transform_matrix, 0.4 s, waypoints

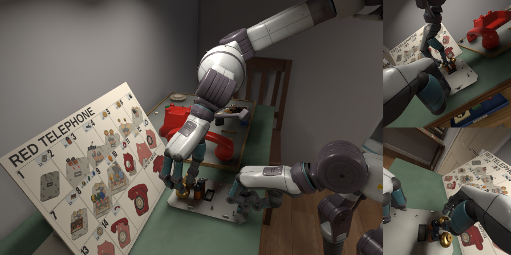R 741 -29 58, 4 -1 -100, 92 40 3, 18, tips 21 39 153, 34 77 155, 9 77 154. L 625 78 23, 20 -18 -96, -75 60 -27, 0, tips 30 -54 100, 25 -63 155, 8 -54 93. Base. Camera 924 523 503, -31 -84 -44, -94 34 1
right matrix: -0.400 0.916 0.039 0.741 0.916 0.401 -0.009 -0.029 -0.024 0.032 -0.999 0.058; gripper: 0.018; thumb: 0.021 0.039 0.153; index: 0.034 0.077 0.155; middle: 0.009 0.077 0.154
left matrix: -0.627 -0.752 0.205 0.625 -0.779 0.602 -0.176 0.078 0.009 -0.270 -0.963 0.023; gripper: 0.000; thumb: 0.030 -0.054 0.100; index: 0.025 -0.063 0.155; middle: 0.008 -0.054 0.093
base: 0.000 0.000 0.000

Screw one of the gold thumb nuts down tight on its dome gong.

right matrix: -0.808 0.589 0.021 0.743 0.589 0.807 0.032 -0.031 0.002 0.039 -0.999 0.058; gripper: 0.019; thumb: 0.020 0.039 0.153; index: 0.034 0.077 0.154; middle: 0.009 0.077 0.155
left matrix: -0.627 -0.754 0.197 0.624 -0.779 0.604 -0.167 0.080 0.007 -0.258 -0.966 0.016; thumb: 0.030 -0.055 0.100; index: 0.025 -0.067 0.155
